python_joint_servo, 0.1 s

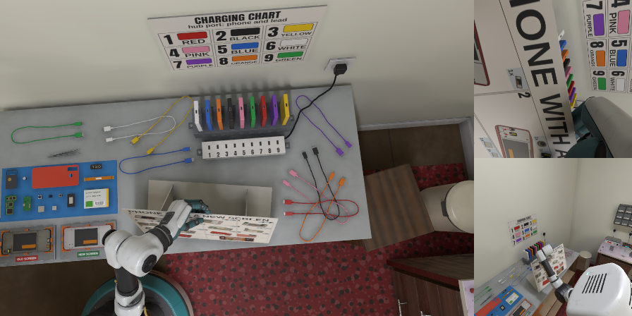R joints 49 3 89 -25 -92 -33, 592 -359 1081, 0 -67 -74, 99 8 -8, 0, tips 15 39 124, 21 51 125, 5 53 126, -13 57 121, -28 57 109. Torso joints 343. Base. Camera 596 -472 2091, 17 3 -99, 10 -100 -1
arm.servo_j([0.848, 0.060, 1.549, -0.441, -1.609, -0.579])
arm.gripper.move(0.000)
arm.move_thumb(0.015, 0.039, 0.124)
arm.move_index(0.021, 0.051, 0.125)
arm.move_middle(0.005, 0.053, 0.126)
arm.move_ring(-0.013, 0.057, 0.121)
arm.move_little(-0.028, 0.057, 0.109)
torso.move(0.343)
base.move(0.000, 0.000, 0.000)

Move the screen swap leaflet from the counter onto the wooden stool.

arm.servo_j([0.758, 0.083, 1.758, -0.418, -1.628, -0.555])
arm.move_thumb(0.017, 0.057, 0.116)
arm.move_index(0.020, 0.041, 0.121)
arm.move_middle(0.005, 0.046, 0.122)
arm.move_ring(-0.012, 0.057, 0.121)
arm.move_little(-0.027, 0.057, 0.109)
